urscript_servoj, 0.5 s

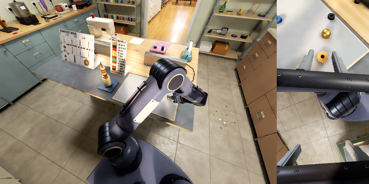R joints -32 -30 -3 104 -21 115 22, 179 -280 349, 0 0 -100, 0 100 0, 110. L joints -35 57 -8 86 -61 70 -49, 536 100 58, 30 64 -71, 90 -43 0, 44. Torso joints 505. Camera 34 42 653, 51 36 -78, 57 -82 0
servoj([-0.5668, -0.5233, -0.0524, 1.8069, -0.3638, 2.0135, 0.3920]) # right
rq_move(0) # right
servoj([-0.6130, 0.9938, -0.1366, 1.5094, -1.0575, 1.2301, -0.8638]) # left
rq_move(154) # left
set_torso([0.505])

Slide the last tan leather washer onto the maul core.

servoj([-0.5881, 1.0485, -0.1533, 1.5180, -1.0879, 1.1710, -0.8238]) # left
rq_move(167) # left
